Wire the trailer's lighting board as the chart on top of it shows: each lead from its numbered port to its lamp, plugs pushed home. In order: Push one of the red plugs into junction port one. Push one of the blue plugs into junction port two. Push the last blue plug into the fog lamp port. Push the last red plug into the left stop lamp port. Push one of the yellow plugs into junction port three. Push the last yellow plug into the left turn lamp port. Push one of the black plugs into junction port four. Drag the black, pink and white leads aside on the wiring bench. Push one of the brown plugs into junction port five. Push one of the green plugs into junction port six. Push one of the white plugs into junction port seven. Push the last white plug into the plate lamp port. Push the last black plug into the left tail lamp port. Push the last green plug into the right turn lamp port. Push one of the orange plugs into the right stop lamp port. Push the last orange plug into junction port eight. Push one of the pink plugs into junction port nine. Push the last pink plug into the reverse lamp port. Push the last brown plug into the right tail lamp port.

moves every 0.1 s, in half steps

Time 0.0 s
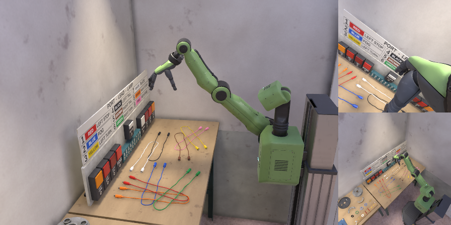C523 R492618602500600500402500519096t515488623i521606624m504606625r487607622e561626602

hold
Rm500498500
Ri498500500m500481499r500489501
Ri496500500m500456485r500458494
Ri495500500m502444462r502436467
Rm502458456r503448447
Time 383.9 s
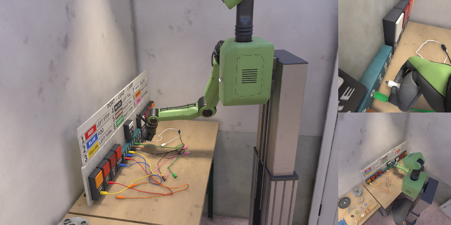C523 R456713640455587479520532593001t518535606i518557608m507546563r490543555e546650617

R483500504
R486498503
R489498503
R488498500
R486498500
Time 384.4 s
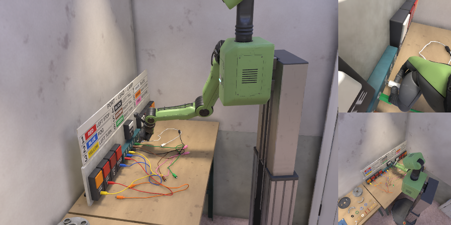C523 R453713641455587479519533593001t518535606i518557608m507546563r490543555e542650616

R485498502t502513493i503488493
R483496501t502515492i503486492
R484496499t503517490i504484490
Rt504518489i504482488
Rt504520488i504481487
Rt505521487i505480486
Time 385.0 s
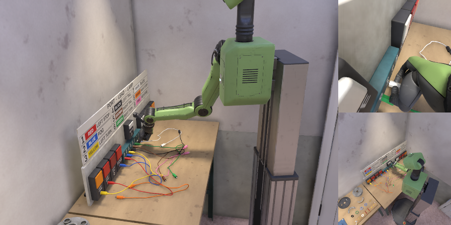C523 R452713641455587478519533592001t517535606i518557608m507546563r490543555e540649616

hold
R484498499499500502500
R481500497
R478498498
R477496500
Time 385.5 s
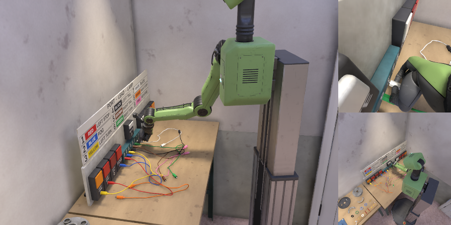C523 R451714641455587478520533592000t516536605i518557608m507546563r490543555e539649615

R475496498
R478496498
hold
hold
R491496499t502510495i502489494
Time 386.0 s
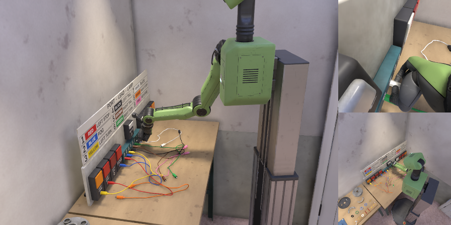C523 R450714641455587478520534592000t517537605i518557607m507546563r490543555e538649615

R500498500502500501500t500499500i500499500
Rt500498500i500501500
R500496500t500497500i500502500
R511486502503500499500t500496500i500502499
R526470504506500499500t500493501i499507499m500499503r500499503
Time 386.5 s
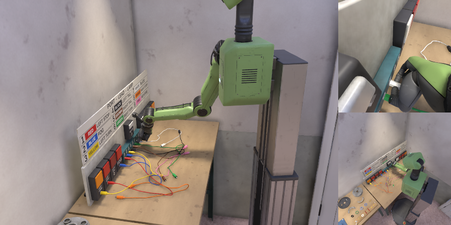C523 R451712641455587479520533592005t517533605i518561608m507546563r490543555e541649616

R542452508508502498500t500495501i499507499m500498507r500499505
R555442513513500499500i499505500m500498507r500499505
R568444526518492502500t501499501m500499507r500499505
R579454540523480505500m500500505r500499505
R585474553527466505500r500499504
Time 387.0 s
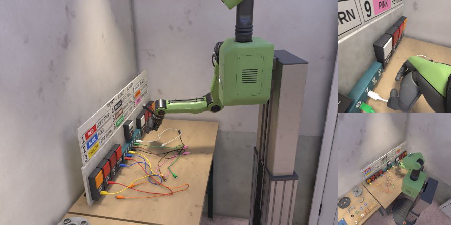C523 R467699648455588489513519597012t517528606i517567607m507543572r490541563e560647628

R584492562528456504500r500499503
R577504565526452500500m500500501
R570510561521450497500r500499501
R560510552516456493500
R547508539510466492500
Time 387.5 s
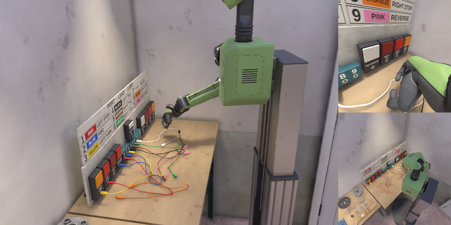C523 R488699664460591490470498595012t517528607i517567607m507543574r490540566e582625650

R525504520506482494500
hold
hold
R500500500500500500500
hold
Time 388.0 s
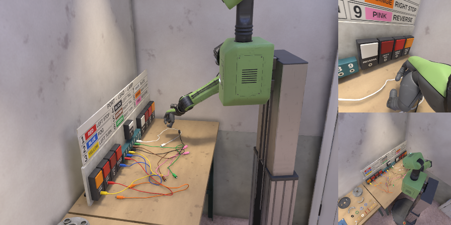C523 R491699667464592489462497593012t517528607i517567607m507543574r490540566e583620653

hold
hold
hold
R500502481505484496500
R500508462508468491500
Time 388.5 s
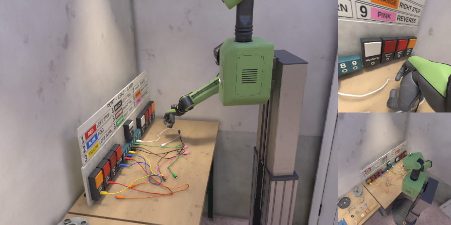C523 R491700664467593488455495589012t517528607i517567607m507543574r490540566e583620653

R501522449511460490500
R500538443511458493500
R498552458508470495500
R494558475
R494550487
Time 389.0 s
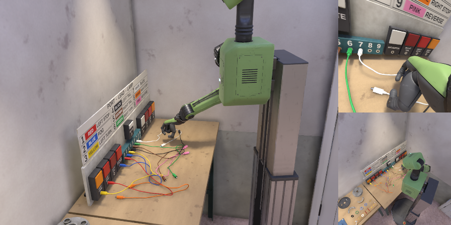C523 R491713654475596486434493575012t517528607i517567607m507543574r490540566e585632643

R494536494500500500500
R497518498
R499504497500500500500
hold
hold
R495498497501500498500t500504500i500496501
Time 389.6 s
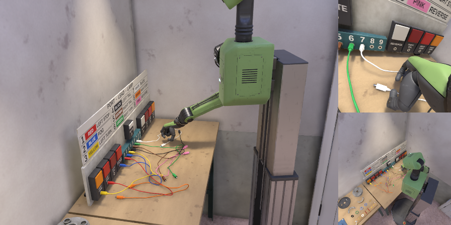C523 R490716653475596486434494574012t517528607i517567607m507543574r490540566e584636639

R489496491504500498500t500505500
R483496485505500496500i501495500
R481498481506500494500i501494500
R483508482503498495500i501494500
R487518487502498497500t500501500
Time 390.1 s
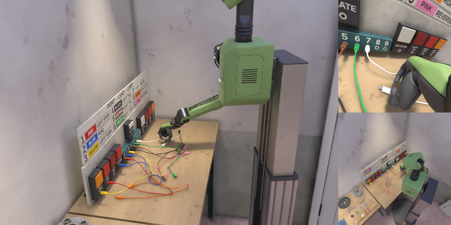C523 R486716650480597489433494574003t517533607i518559608m507543574r490540566e581640635

R495524492501498498500t500502500
R498520499500498500500t500503500
R500516500500498500500t500504500
R500510500t500501498i500497498
Rt500502500i500499500
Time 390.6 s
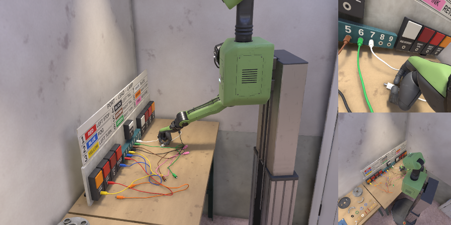C523 R486721649481598489431495572000t517536606i519557608m507543574r490540566e579643632

Rt500501499i500497499
Rt501505498i501495498m500500497r500500497
Rt500501500i500501500m499500500r500500501
Rt500495501i499507501r500500501
Rt500490503i499511501m500500502
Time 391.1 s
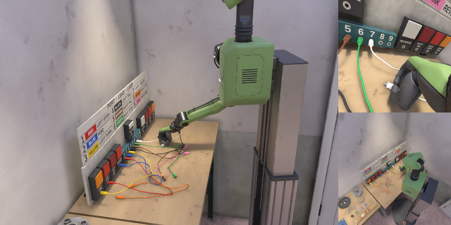C523 R486721649481598489431495572000t518536606i519558608m506543574r490540566e579643632

Ri499508500
Rt500496500
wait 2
R498502499
hold
R500502500
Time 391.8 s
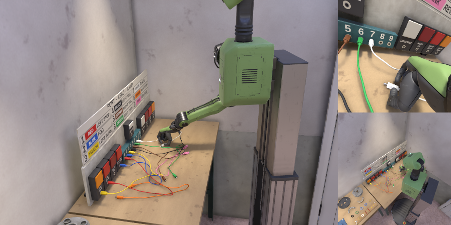C523 R485722649481598489431495572008t518530607i518564607m506543574r490540566e579643632

R500506500
R501508498
R501508498
R500508500500498500500
R500508500
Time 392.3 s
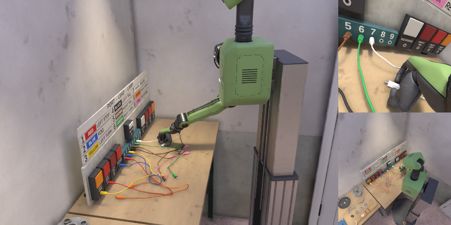C523 R486724649481598489431495572008t518530607i518564607m506543574r490540566e578644631

R500506500
hold
Rt500499500
hold
Rt500499501
Rt500503501i500496500
R499502502t500504501
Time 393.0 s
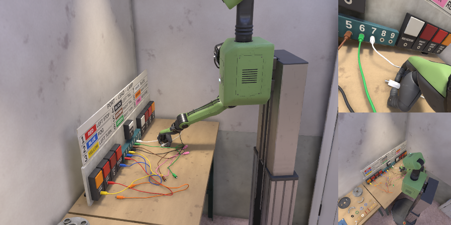C523 R486724648481597489431495572006t518531606i518562608m506543574r490540566e578645630

R499504502i500495500
Rt500503500i501495500
Ri500500501
Rt500499500i500499499
Rt500502498i500496497m500500498r500501498
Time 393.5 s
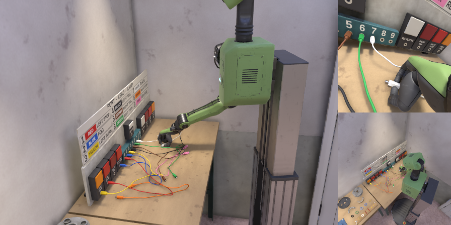C523 R486724648481597489431495572003t518533606i518560608m506543574r490540566e578645630

Rt500505498i501493496m500500497r500500497
Rm500500497
R499496502500502500500t500506498i501493497m500500497r500500497
R499490502501502498500t500504499i501495499m500500497r500500497
R499480502t500503499i500497499m500500497
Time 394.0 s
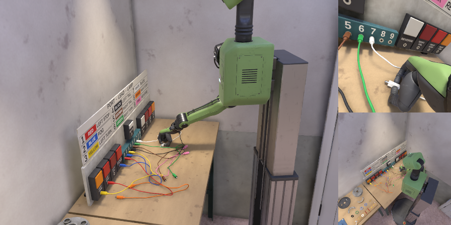C523 R486723649482598489431495572001t518534606i519558607m507543569r490540561e578644631

R500472500502502501500t500503499m500500497r500500497
R501466498t500502499i500498499m500500497
R501466498501502503500r500501498
R500470500500504500500m500501498
R501478498t500503499i500496499r500501499
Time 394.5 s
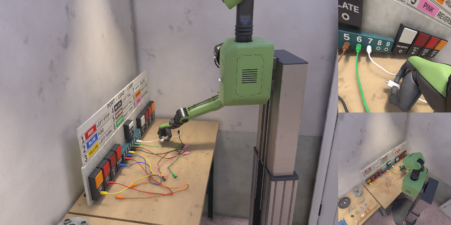C523 R486714649480598490433494574001t518534606i518558608m507544565r490541559e580641635

R498486499
R500496500500500500500
hold
hold
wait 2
R499500497
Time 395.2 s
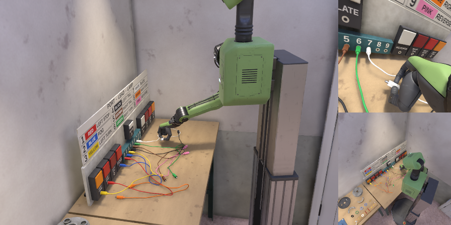C523 R486714649481598490433494574001t518534606i518557608m507544565r490542558e581640636

hold
hold
R500500500
hold
R498496499t501504498i501495497
R491472492499504502500t501508497i502492496
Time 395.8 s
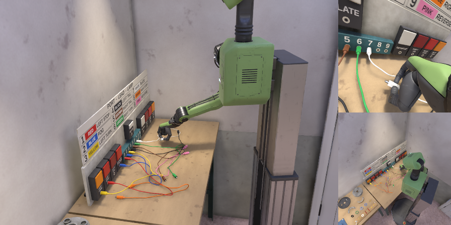C523 R485713648480598490434494575001t518534606i518557608m507544565r490542558e581640636

R480446483500508504500t501510495i502490494m500500499r500501499
R468424468495520504500
R464414456490534505500t501511495i502489494m500500498r500501498
R466426445481548504500t501512494i502488493
R472448443473560502500t501514493i502486492
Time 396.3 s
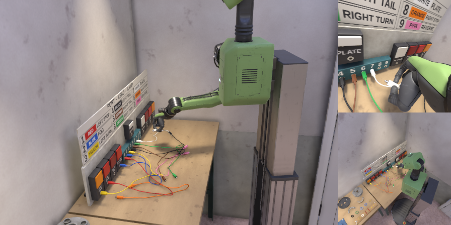C523 R477693638473595487460501592001t518535606i519557609m507545563r490543556e575641635

R475468442468564499500t501516491i502484489
R475482442468564494500t502518490i504483488
R463492446467564489500t502520488i502481486
R446502454468560487500t502520487i503480485
R434512473479540489500t503521486i505480485
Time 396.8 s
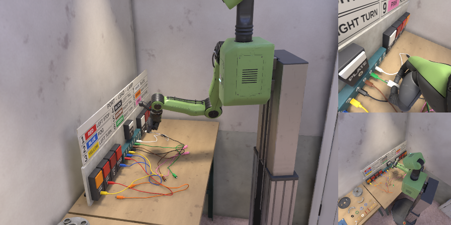C523 R466690623468592476517530594000t518535606i519557609m507544563r490543556e553652616

R432518492488520493500
R447516505492508497500t503522486i505479484
R464512508
R482506505
Rt502518489i504483488m500501499
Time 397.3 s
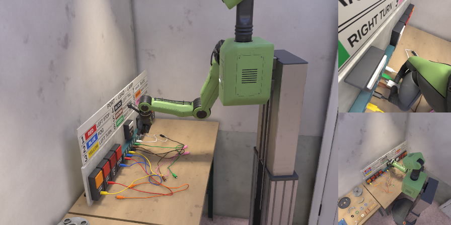C523 R455693624469591473523535591000t518536607i518557609m507545563r490543556e538650611

Rt501513492i503486491m500501498r500501499
Rt500510494i502490493m500501499
hold
hold
R491498504500494496500
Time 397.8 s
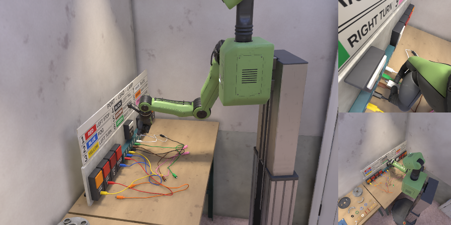C523 R455693624469591473523534591001t518535606i518557608m507546562r490544555e539650612

R480496506501490491500
R480498506500492493500
R485500505
R489500503
R492498502
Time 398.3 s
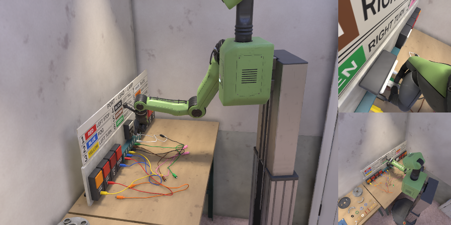C523 R451693625474592472519534592001t518535606i518557608m507546562r490544555e533648611

R493498500
R492498502
R492498502t502512493i503487492m500499501r500499501
R493498500500500500500t502515492i503485491
Rt503517490i504483489
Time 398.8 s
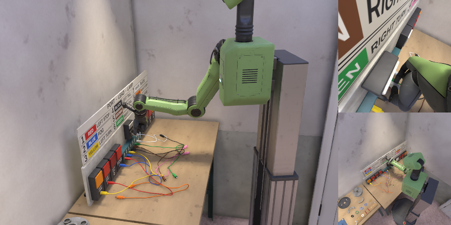C523 R450693625475592471520534592001t517535606i518557609m507545563r490543556e531648611

R494498501t503519489i504482487
Rt504521487i505480485
Rt504522486i505479484
hold
R492498502
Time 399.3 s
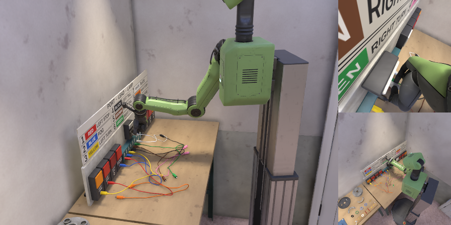C523 R450693625475592471520534592001t517535606i518557609m507545563r490543556e531648611

R487498501
R486498500
R485498502
R485498502
hold
hold
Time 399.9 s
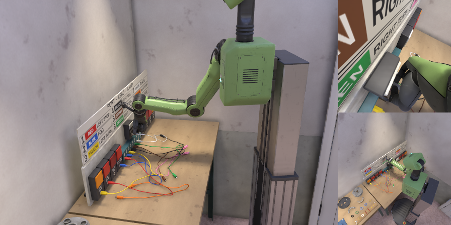C523 R449693625475592471520534592000t517536606i518557609m507545563r490543556e530647611

R485498502499500502500
R483498501
R480496502
R477496502
R477498502
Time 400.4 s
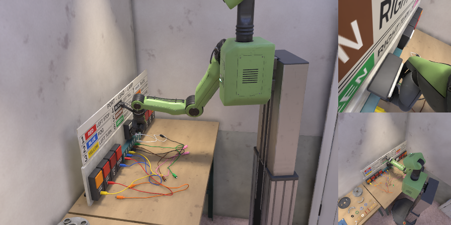C523 R448693626475592471520535592000t516536606i518558609m507545563r490543556e529647610

R481496500
R481494500
hold
hold
R490496501t502511494i502488493
R499498502502500501500t500499500i500499500
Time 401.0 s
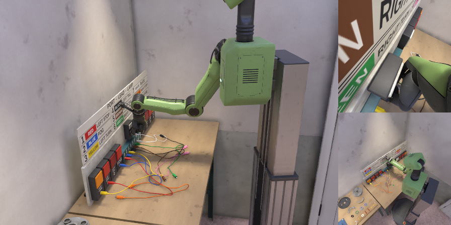C523 R448693626474592471520535592000t516536606i518558609m507545563r490543556e529647610

R500498500501500498500t500498500i500501500
R500498500t500497501i500503500
R508486503503500499500t500496500i500504499
R517470506506500499500t500492501i499509499m500499503r500499502
R530452512507500497500t501494500i499507499m500499506r500499505
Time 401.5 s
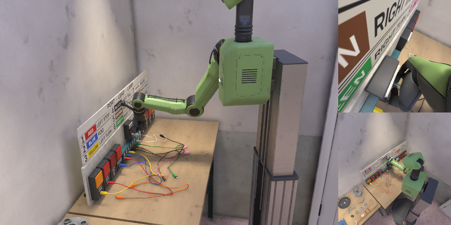C523 R449689626475593472520533592007t516531607i518563608m507544563r490543556e530647612

R542440517509502496500m500500507r500499505
R551438532513506499500i500501500m500500506r500499506
R560450544517510499500m500500506r500499505
R564472559519516500500i500499500r500499504
R565496569520522498500
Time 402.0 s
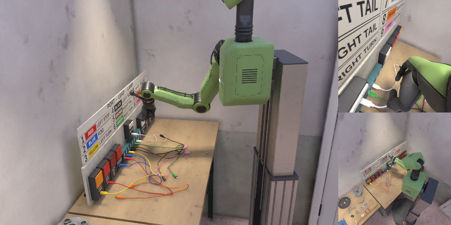C523 R464676637474596488528520594013t517527607i517567608m507544573r490541565e541646623

R565512574518526497500r500500501
R565518574518528497500r500500501
R562520570518528495500
R558520565515526495500
R549518554514522497500
